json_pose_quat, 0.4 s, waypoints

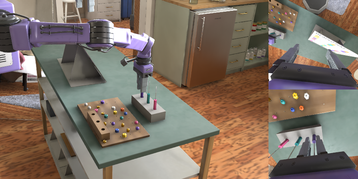R 641 -299 92, -1 -1 -100, 23 97 -1, 22. L 562 43 402, 0 0 -100, 0 100 0, 94. Base. Camera -214 -1242 721, 58 68 -45, 77 -64 4
{"right": {"position": [0.641, -0.299, 0.092], "rotation": [0.002, -0.114, -0.993, 0.007], "gripper": 0.022}, "left": {"position": [0.562, 0.043, 0.402], "rotation": [0.001, 0.002, 1.000, 0.002], "gripper": 0.094}, "base": [0.000, 0.000, 0.000]}

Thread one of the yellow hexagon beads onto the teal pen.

{"right": {"position": [0.574, -0.297, 0.100], "rotation": [0.002, -0.111, -0.994, 0.005]}}
